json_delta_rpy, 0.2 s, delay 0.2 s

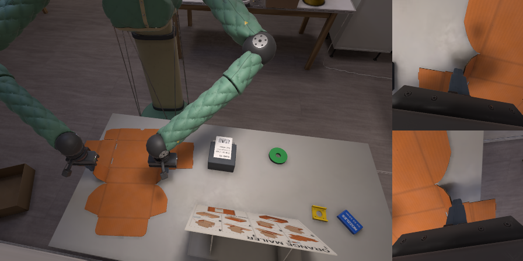R 819 -145 61, 0 0 -100, 2 -100 0, 0. L 815 186 61, 0 0 -100, 1 -100 0, 0. Base. Camera 1217 360 959, -57 -5 -82, -5 100 -3

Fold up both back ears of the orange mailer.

{"right": {"position": {"x": -0.1, "y": 23.9, "z": -3.7}, "rotation": {"roll": 2.8, "pitch": -0.3, "yaw": 0.0}, "grip": 0.01}, "left": {"position": {"x": 0.3, "y": -25.2, "z": -3.3}, "rotation": {"roll": -2.8, "pitch": -0.4, "yaw": 0.0}}}
